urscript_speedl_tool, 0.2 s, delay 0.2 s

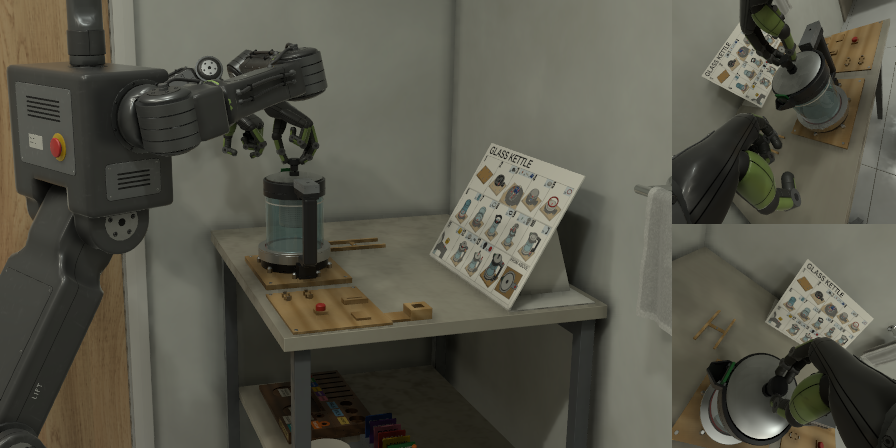R -92 374 2110, -2 100 0, 99 1 16, 23, tips 14 28 124, 24 67 125, 6 65 124, -10 43 56, -22 42 51. L -218 403 2265, -2 100 0, -91 -2 42, 20, tips 17 -23 106, 17 -72 107, 6 -44 74, -10 -40 66, -21 -39 60. Base. Camera 623, 0 24 97, 100 0 0

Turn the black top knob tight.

speedl(in_tool([-0.004, -0.001, -0.002, -0.01, 0.01, -1.94]), a=5) # right
rq_move(178) # right
set_thumb([0.000, 0.000, 0.000]) # right
set_index([0.000, 0.000, 0.000]) # right
set_middle([0.000, 0.000, 0.000]) # right
set_ring([0.000, 0.000, 0.000]) # right
set_little([0.000, 0.000, 0.000]) # right
speedl(in_tool([0.001, -0.003, -0.001, 0.00, 0.00, 0.00]), a=5) # left
rq_move(201) # left
set_thumb([0.000, 0.000, 0.000]) # left
set_index([0.000, 0.000, 0.000]) # left
set_middle([0.000, 0.000, 0.000]) # left
set_ring([0.000, 0.000, 0.000]) # left
set_little([0.000, 0.000, 0.000]) # left
set_base([0.000, 0.000, 0.00])
